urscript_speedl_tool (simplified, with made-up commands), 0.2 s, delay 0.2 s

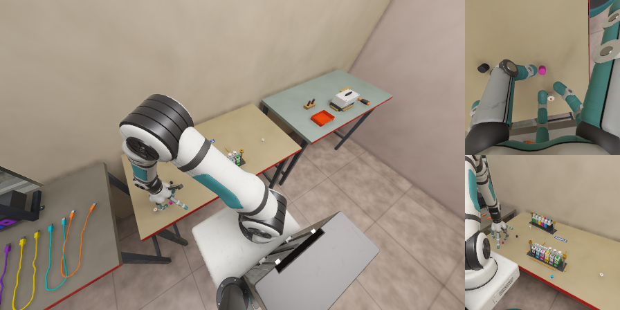R -340 804 280, 0 100 0, -65 0 -76, 40, tips 0 -28 147, 112 -37 130, 16 22 147, -16 23 147, -113 -37 129. Base. Camera 861, 0 82 58, 100 0 0

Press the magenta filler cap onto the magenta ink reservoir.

speedl(in_tool([0.001, -0.001, 0.003, 0.00, 0.00, 0.00]), a=5)
rq_move(193)
set_thumb([0.000, 0.013, 0.000])
set_index([0.000, 0.000, 0.000])
set_middle([-0.010, -0.012, 0.004])
set_ring([0.006, -0.008, 0.000])
set_little([0.000, 0.000, 0.000])
set_base([0.000, 0.000, 0.00])
